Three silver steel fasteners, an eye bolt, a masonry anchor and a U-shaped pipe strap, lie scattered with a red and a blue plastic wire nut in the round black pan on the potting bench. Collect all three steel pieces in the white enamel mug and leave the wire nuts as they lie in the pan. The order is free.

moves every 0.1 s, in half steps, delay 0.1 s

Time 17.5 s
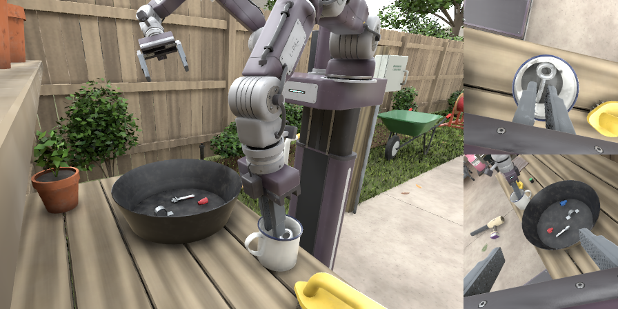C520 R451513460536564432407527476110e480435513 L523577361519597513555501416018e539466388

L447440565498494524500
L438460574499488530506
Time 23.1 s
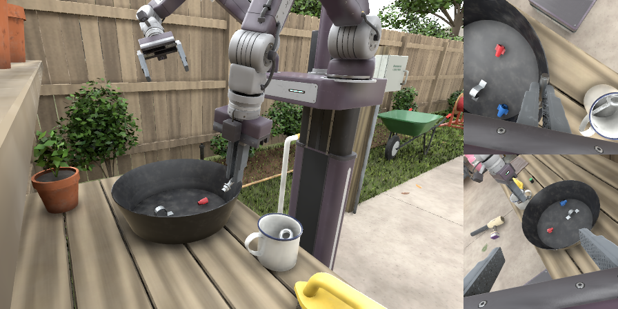C520 R451513460536564432407527476110e480435513 L508565380496598519582514444008e540449397

L593504420507486467500
L584504427504486474500
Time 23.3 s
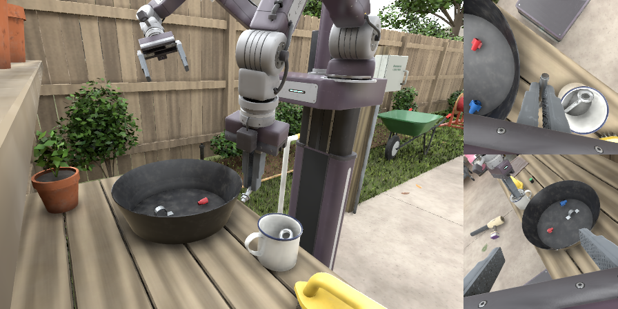C520 R451513460536564432407527476110e480435513 L518565371506597522585507448008e542453391

L571504438501484484500
L549502458499488492500
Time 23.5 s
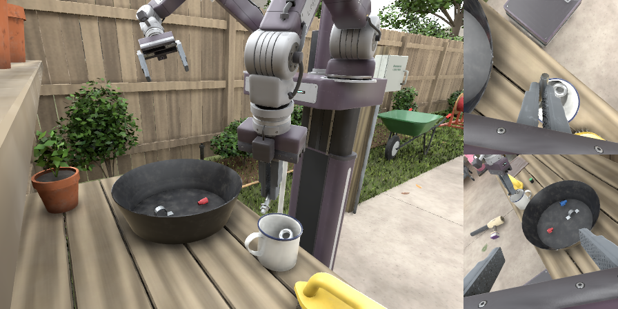C520 R451513460536564432407527476110e480435513 L525566364510597523588502453008e545456387

L525500482500494496500
hold
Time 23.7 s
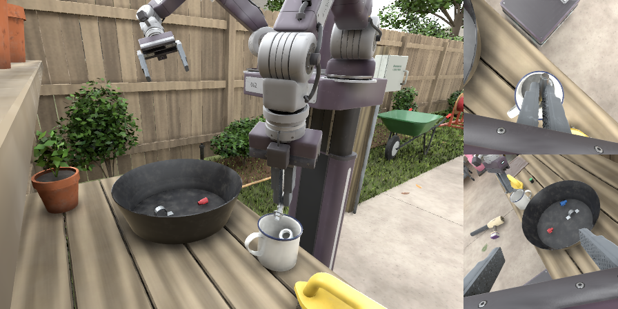C520 R451513460536564432407527476110e480435513 L528566362511597524590500456008e547457386

hold
hold
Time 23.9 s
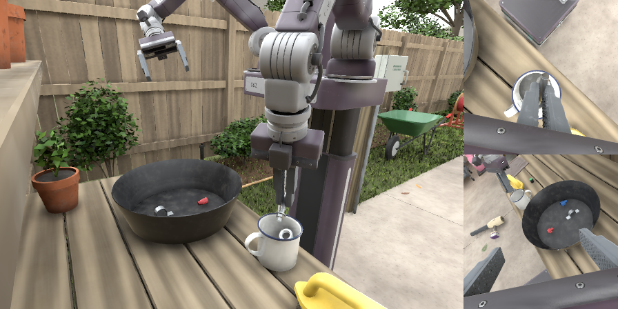C520 R451513460536564432407527476110e480435513 L528566362512597523590500456008e546457386

hold
hold
hold
